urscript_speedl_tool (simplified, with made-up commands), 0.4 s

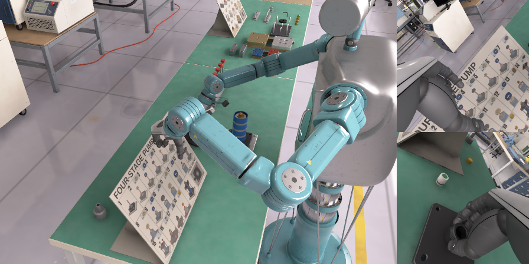R -10 947 1213, 0 100 0, -81 0 -58, 23, tips 14 26 124, 25 63 125, 6 64 125. L -81 675 782, 9 99 11, 79 0 -61, 44, tips 15 -6 124, 15 -87 125, 6 -44 74. Base. Camera 1783, 0 62 79, 100 0 0

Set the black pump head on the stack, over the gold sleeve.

right: speedl(in_tool([0.004, -0.002, -0.076, 0.00, 0.00, 0.00]), a=5)
right: rq_move(233)
right: set_thumb([0.000, 0.000, 0.000])
right: set_index([0.000, 0.000, 0.000])
right: set_middle([0.000, 0.000, 0.000])
left: speedl(in_tool([0.000, 0.000, 0.000, 0.00, 0.00, 0.00]), a=5)
left: rq_move(138)
left: set_thumb([0.000, 0.000, 0.000])
left: set_index([0.000, 0.000, 0.000])
left: set_middle([0.000, 0.000, 0.000])
set_base([0.000, 0.000, 0.000])
